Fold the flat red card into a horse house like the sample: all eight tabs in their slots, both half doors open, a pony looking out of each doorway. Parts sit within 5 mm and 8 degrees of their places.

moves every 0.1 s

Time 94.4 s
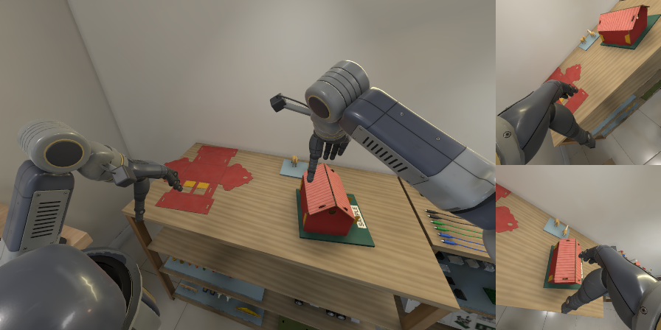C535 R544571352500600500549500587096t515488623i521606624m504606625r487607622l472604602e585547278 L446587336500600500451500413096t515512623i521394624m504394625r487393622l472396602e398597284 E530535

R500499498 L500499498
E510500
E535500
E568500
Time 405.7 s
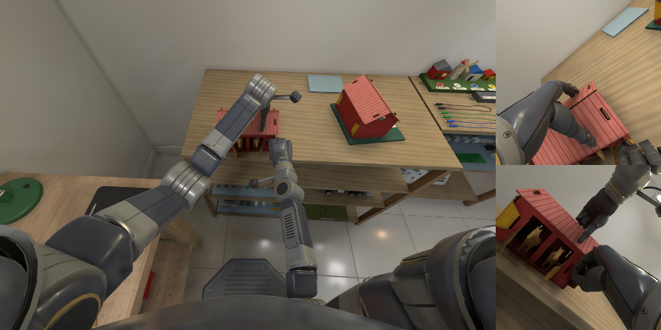C558 R525650365502572569486432572000t518545623i522555625m505535572r490540566l479539560e532626234 L514632387501600503496503400096t516511624i523398625m506399625r490459562l478461557e465603301 E500558

R497499495501496496500t498500500i499495498
R496500496500497496500t498499500
R494500496499497497500
R492500496500497498500
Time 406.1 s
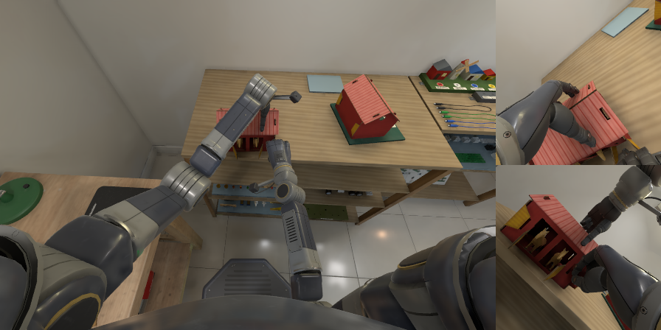C558 R523649363502572570479432571000t515542624i521553624m505535572r490540566l479539560e534627232 L514632387501600504496504400096t516511624i523398625m506399625r490459562l478461557e465604301 E500558

R493500496500498498500
R497501495500498497500
R501500494500497497500
hold
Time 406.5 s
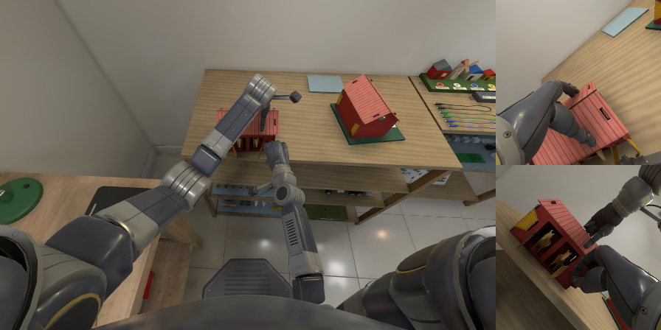C558 R521649361503571570473433569000t515541624i521552624m505535572r490540566l479539560e537627231 L514632387501600504496504400096t516511624i523398625m506399625r490459562l478461557e465604301 E500558

R501500499
hold
hold
hold
hold
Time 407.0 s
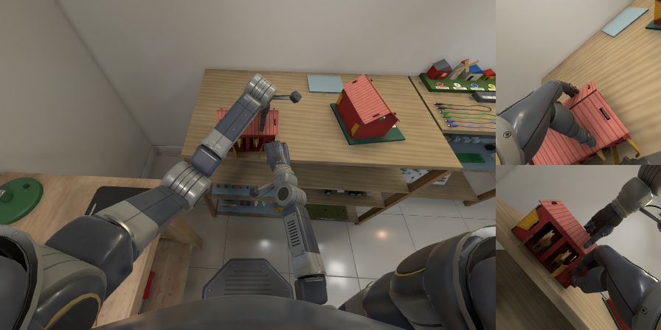C558 R522649361502572570473433569000t515541624i521552624m505535572r490540566l479539560e537627230 L514632387501600504496504400096t516511624i523398625m506399625r490459562l478461557e465604301 E500558

R502500496500498499500
R503500494500497497500
R503500493500497497500
R504500493499497497500
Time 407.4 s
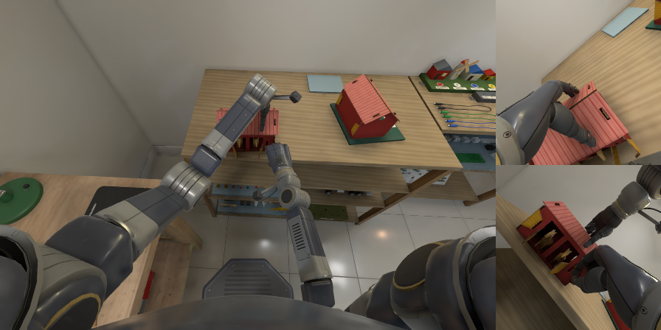C558 R523649358502572570468434568000t515541624i521552624m505535572r490540566l479539560e541628229 L514632388501600504496504400096t516511624i523398625m506399625r490459562l478461557e464604301 E500558

hold
R501500499
hold
hold
R508499499500498499500
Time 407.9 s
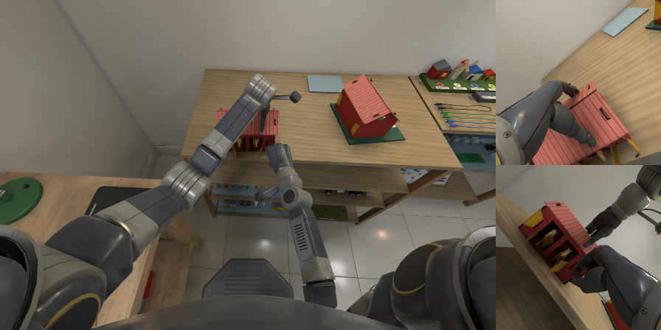C558 R524649357502572569466435568000t515541624i521552624m505535572r490540566l479539560e542628228 L514632387501600504496504400096t516511624i523398625m506399625r490459562l478461557e465604301 E500558

R516498499500497499500
R517496502500496499500
R517497504500496497500
R516498506500495496500
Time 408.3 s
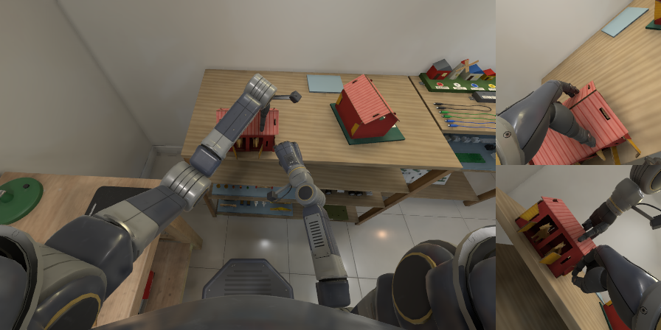C558 R531648359500572570459436566000t515541624i521552624m505535572r490540566l479539560e549629230 L514632388501600504496504400096t516511624i523398625m506399625r490459562l478461557e464604301 E500558

R514499507500495496500
R509500510500495495500
R504500511500495495500
R498500509500496496500
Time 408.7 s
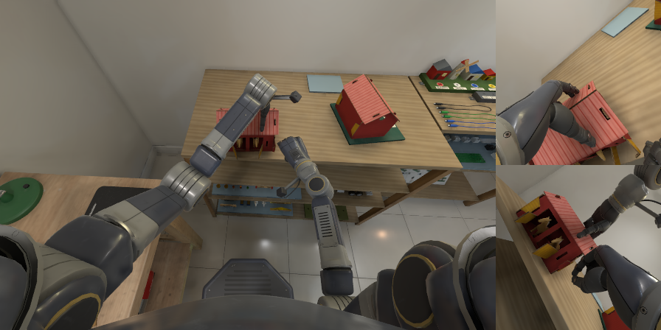C558 R535648363500572570450439562000t515541624i521552624m505535572r490540566l479539560e551630235 L514632387501600504496504400096t516511624i523398625m506399625r490459562l478461557e464604301 E500558

R493500504500497496500
R489500501500498497500
R488500500500498499500
R488501499500498499500i500497499
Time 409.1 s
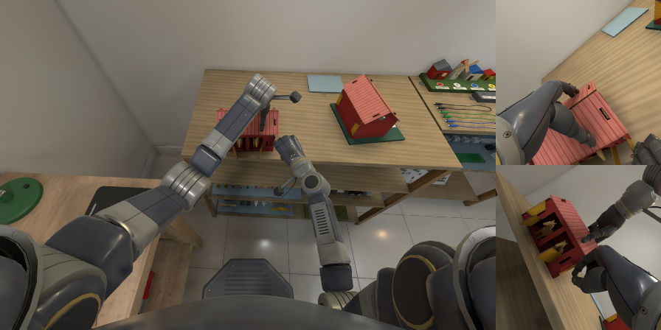C558 R530648364500572570446441560000t515541624i521552623m505535572r490540566l479539560e552630237 L514632387501600504496504400096t516511624i523398625m506399625r490459562l478461557e464604301 E500558

R488501499500498498500t501502499i499495498
R488501499500496496500i499494498
R489501499500494494500i499494497
R489501499500493493500i500495498
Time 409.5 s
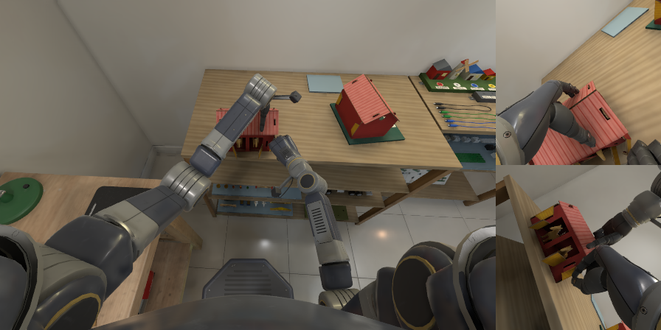C558 R526648363500572570438445557000t514538624i520548622m505535572r490540566l479539560e553630238 L514632388501600504496504400096t516511624i523398625m506399625r490459562l478461557e464604301 E500558

R489501499500492493500i501497498
R490501500500492492500i502499499
R491500502500492492500i501501500
R490501502500491492500i500502501
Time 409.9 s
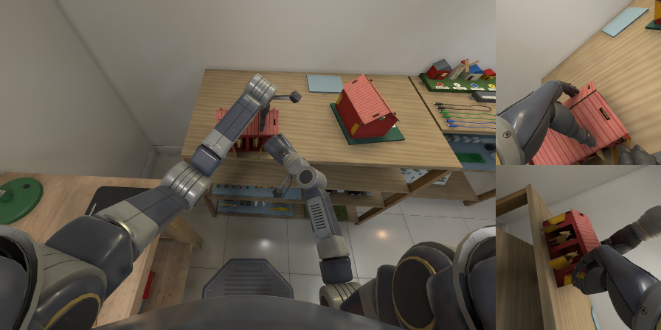C558 R522648364500572570426453548000t514539624i522548622m505535572r490540566l479539560e554630241 L514632388501600504496504400096t516511624i523398625m506399625r490459562l478461557e464604301 E500558

R490501501500491492500i499504502
R494501501500495495500i498505502
Ri498504502
R499500501500504504500t502507498i500499500
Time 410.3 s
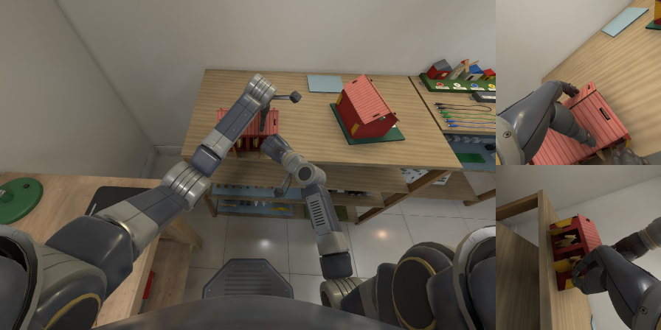C558 R521649364500571570421457544000t514540624i519553624m505535572r490540566l479539560e555631243 L514632388501600504496504400096t516511624i523398625m506399625r490459562l478461557e464604301 E500558

R500500501500509509500t504510497i501496499
R500500501500511511500t505513496i502494497
R499500501500512511500t505514495i501493496
R499500501500512511500t504514495i500496498
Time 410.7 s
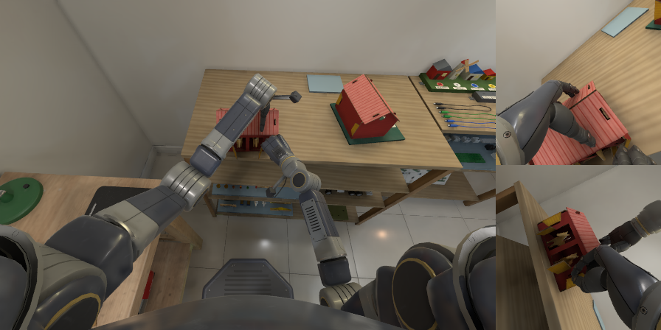C558 R521649364500572570437446556000t517544623i523551623m505535572r490540566l479539560e554630240 L514632388501600504496504400096t516511624i523398625m506399625r490459562l478461557e464604301 E500558

R499500501500511511500t501507498i499498499
R499500503500510510500t500502499i498498499
R499501504500509509500t500500499
R500501504500508507500t500499500
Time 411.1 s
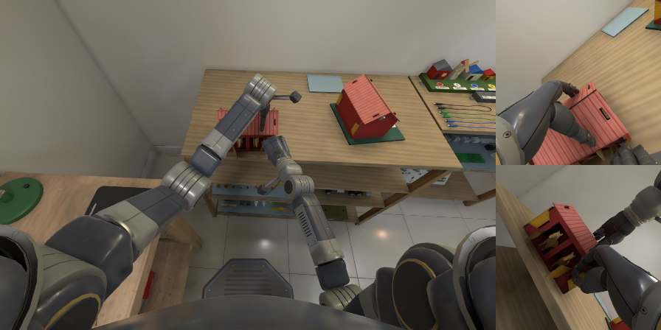C558 R520649365500572569454438564000t515543623i521551623m505535572r490540566l479539560e554630239 L514632388501600504496504400096t516510624i523398625m506399625r490459562l478461557e465604301 E500558

R501500502500507506500
R502500502501507506500t501501500i500498500
hold
R501501502500498498500
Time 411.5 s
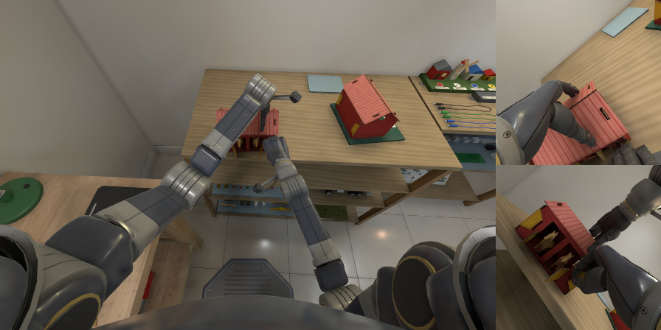C558 R521649365500572570462436566000t515541624i521551624m505535572r490540566l479539560e554630239 L514632388501600504496504400096t516510624i523398625m506399625r490459562l478461557e465604301 E500558

hold
R501501502500501501500t501503499
R502501502500505504500t502505499
R502501502500506506500t503507498
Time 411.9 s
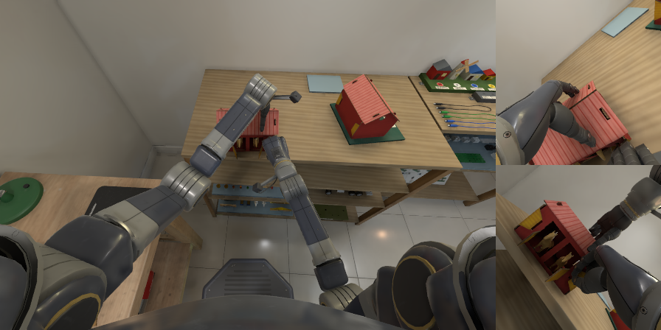C558 R520649366500572569465435567000t515542624i521551624m505535572r490540566l479539560e554630239 L514632388501600504496504400096t516510624i523398625m506399625r490459562l478461557e465604301 E500558

R503501502500507507500t504508498
Rt504508497i499497498
R502500502500499499500t503508497i499495497
R501500503500495495500t502506497i498494496
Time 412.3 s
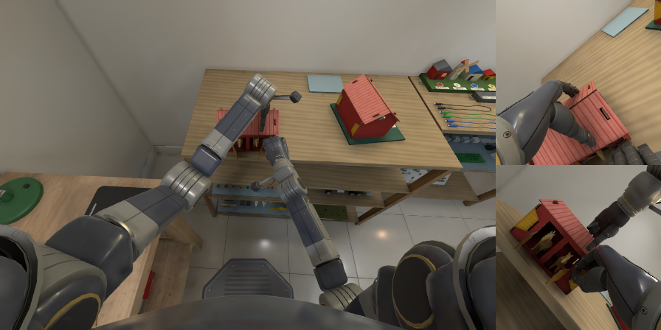C558 R520650366499572569468434568000t517545623i521552623m505535572r490540566l479539560e555630239 L514632388501600504496504400096t516510624i523398625m506399625r490459562l478461557e465604301 E500558

R501500503500494493500t500503499i499493497
R502500502500494493500t499500500i500496499
R503500502500494494500t499500500i501497499
R502500503500494494500t499500500
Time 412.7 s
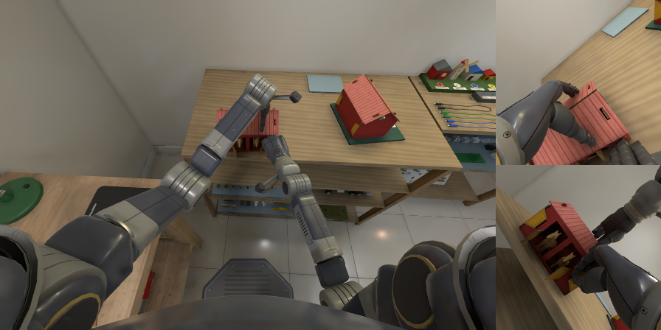C558 R520650366500572569456438565000t516543623i521550623m505535572r490540566l479539560e555630241 L514632388501600504496504400096t516510624i523398625m506399625r490459562l478461557e465604301 E500558

R502500503501492491500i500499500
R501500503501489489500
R501499503501489489500t500503499
R501499503500491491500t500502499
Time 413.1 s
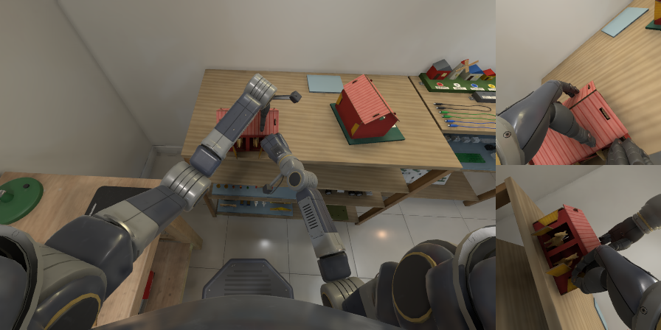C558 R520649367500572570438446556000t516541624i521552624m505535572r490540566l479539560e556631243 L514632388501600504496504400096t516510624i523398625m506399625r490459562l478461557e465604301 E500558

R501499504500492492500t500505499
R501499504501492492500t500507498
R503500502501497497500t499511496
R505500500500503503500t498514495
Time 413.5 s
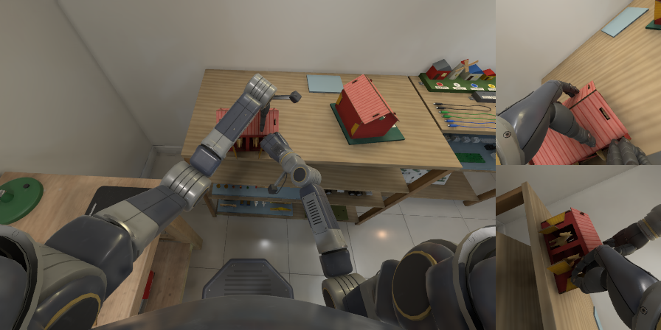C558 R520650367500572569430450551000t517542624i521552624m505535572r490540566l479539560e557631245 L514632388501600504496504400096t516510624i523398625m506399625r490459562l478461557e464603301 E500558

R506499498500506505500t497516494
R506499497501507506500t497514494
R506499499501506505500t500503499
R506499503500505504500t502498501i499493497
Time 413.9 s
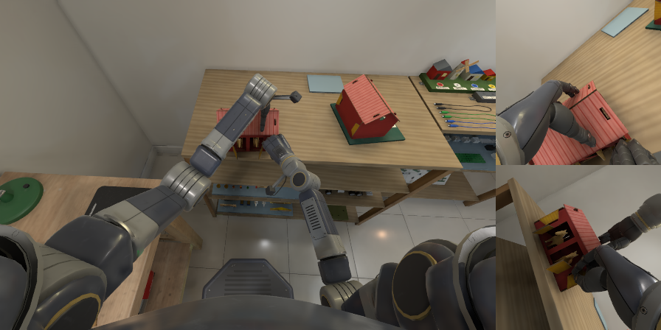C558 R522650366499572569439445557000t514547622i522556625m505536572r490540566l479539560e555631241 L514632387501600504496504400096t516510624i523398625m506399625r490459562l478461557e465604301 E500558

R506498505t502496501i498487494
R506499507501502501500i498484493
R506499506i499483492
Ri499484491
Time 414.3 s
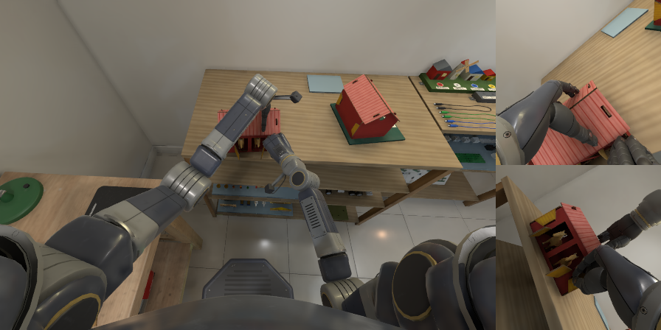C558 R522650367499572569441443557000t513540624i518550623m505535572r490540566l479539560e556631243 L515632387501600504496504400096t521511624i523398625m506399625r490459562l478461557e465604301 E500558

Rt503503500i501484492
Ri501485492
Ri500495498
Rt502505499i501498499
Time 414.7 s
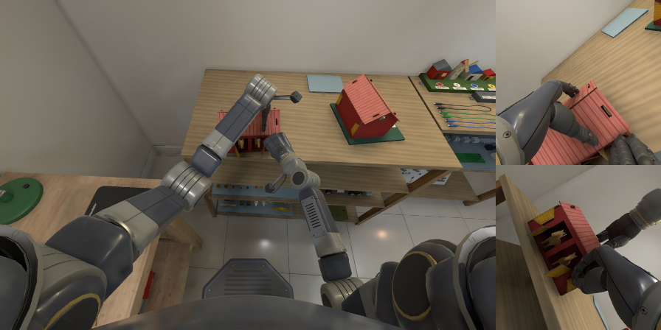C558 R522649368499572570441443558000t514539625i521547622m505535572r490540566l479539560e555631243 L514632387501600504496504400096t521511624i523398625m506399625r490459562l478461557e465604301 E500558

Ri500501500
Ri500501500
R501501501500501500500
R502500496500503501500i499501501
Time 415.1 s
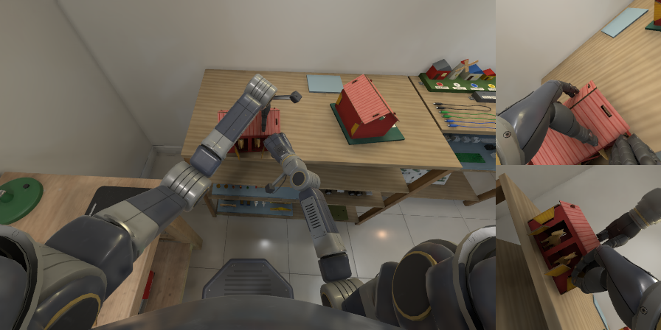C558 R523649367500572570442443558000t515540624i521550623m505535572r490540566l479539560e555631242 L514632388501600504496504400096t521511624i523398625m506399625r490459562l478461557e464604301 E500558

R502500489500505504500i498501501
R502499485500507507500i499499499
R502498484500509509500i500498499
R502497486500511510500
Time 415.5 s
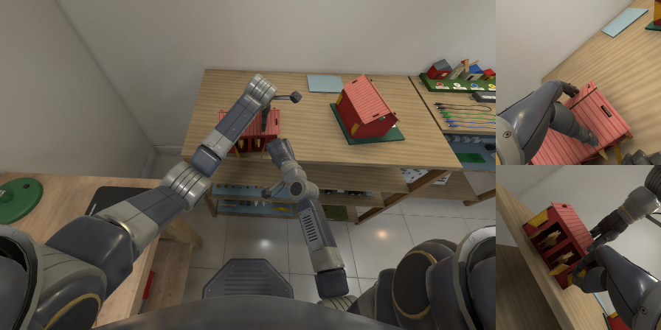C558 R524649361500572570456437564000t514541624i520552624m505535572r490540566l479539560e551630234 L514632387501600504496504400096t521511624i523398625m506399625r490459562l478461557e464604301 E500558

R502497488500512511500
R502495489500512512500
R502495489500512512500
R502495490500512512500
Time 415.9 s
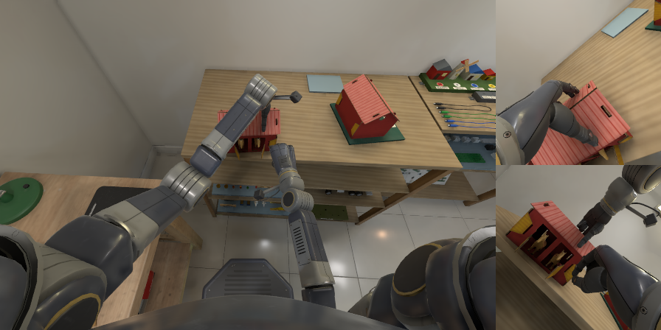C558 R525647356500572570481432571000t514541624i521552624m505535572r490540566l479539560e540627226 L514632387501600504496504400096t521511624i523398625m506399625r490459562l478461557e464604301 E500558

R501496491500512511500
R501497494500508507500
hold
hold
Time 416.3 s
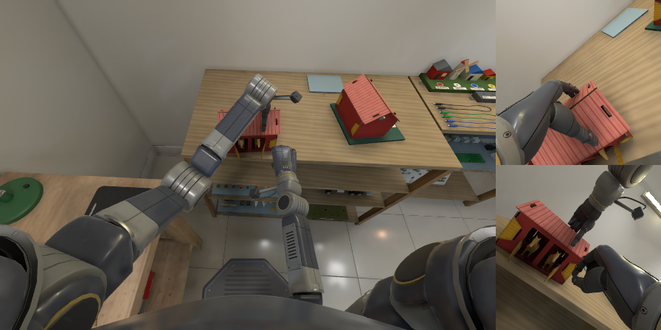C558 R526645354500572570494431572000t514541624i521552624m505535572r490540566l479539560e531623223 L514632387501600504496504400096t521511624i523398625m506399625r490459562l478461557e465604301 E500558

hold
hold
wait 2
R499501499
hold
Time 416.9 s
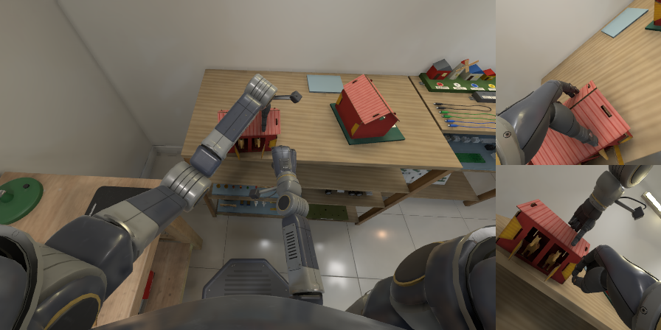C558 R526646354500572570494431572000t514541624i521552624m505535572r490540566l479539560e531623223 L514632387501600504496504400096t521511624i523398625m506399625r490459562l478461557e464604301 E500558

R499500500
hold
R502500500500497498500t501487500i503513501m500505531 L497511497500500501500t497494501i500502500m500502500
R509500500500493493500t501479500i503517501m501532550 L498509497500498501500t500499500i500501500m500501500
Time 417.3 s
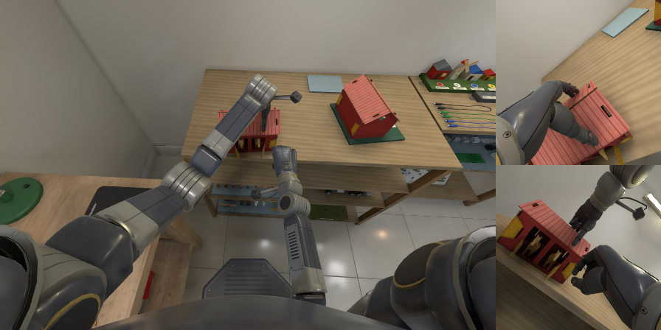C558 R527646354500572570489431571000t516535624i522558624m505535592r490540566l479539560e533624223 L515632387501600504497504400096t521511624i523397625m506399625r490459562l478461557e465604301 E500558

R514499501500490490500t500475501i502522502m501543544 L499507498500497501500t500501500i500499500m500499500
R514497501500489491500t499484500i501517501m501531518e539509506 L499505498500497501500t500501500i500498500m500498500
R512496502500490491500m501517505e530505507 L500502498500497501500i500498500m500497501
R512497501500489490500e522503507 L500499498500497501500
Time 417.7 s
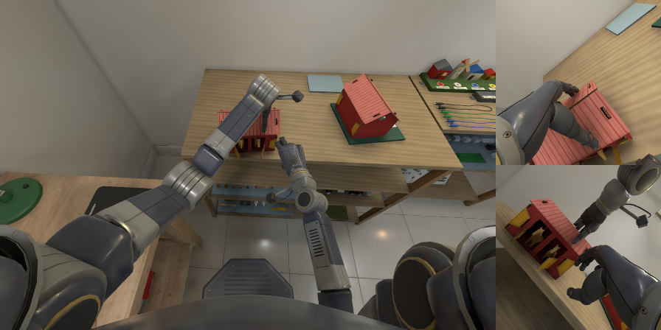C558 R532645354499572569468434568048t515515624i524579626m506576624r490540566l479539560e549628224 L514632387500600503502503400096t520514623i524395625m506395625r490459562l478461557e465603300 E500558

R514497501501488490500 L500495498501497500500
R516497501501488489500 L501490498501497500500t502498501m499501500
R516497501501488488500m500501500 L501487499500497500500t500499500i500498499m500499499r500500501
R516497501500487489500 L500479499t497500500r500500502l500500502
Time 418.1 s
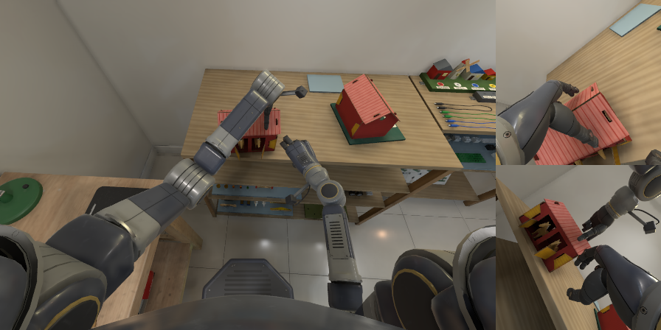C558 R539644355498571570445440559050t515514624i524579626m507579625r490540566l479539560e552629228 L515628387500600504506504400096t521512623i523396625m506395625r490459562l478461557e467602301 E500558

R516498501500487489500 L499471498t496500500i500498499
R515498501500488489500 L492468492502502500500t496500500m500499500r500500502
R515497501500488489500 L482470483504505499500t497500500r500500502l501500501
R515497501500487488500 L473476474505507499500
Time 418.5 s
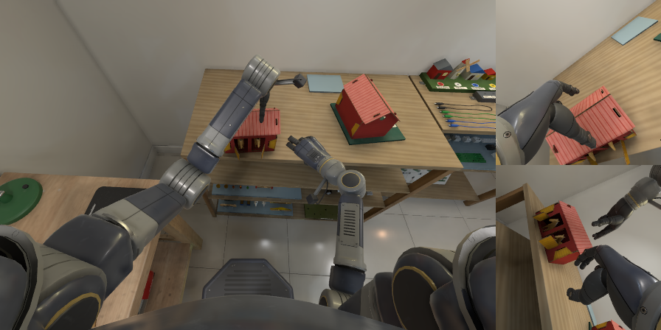C558 R546643356496572570426451546050t515514624i524579626m507579625r490540566l479539560e551630236 L510615382501600508501508400096t516512623i523398625m506393625r490459565l479461559e464602301 E500558

R515498501500487488500 L467482468507509499500
R510498500500491492500 L464485466508510499500
L464486465507510499500
L464486465507510499500
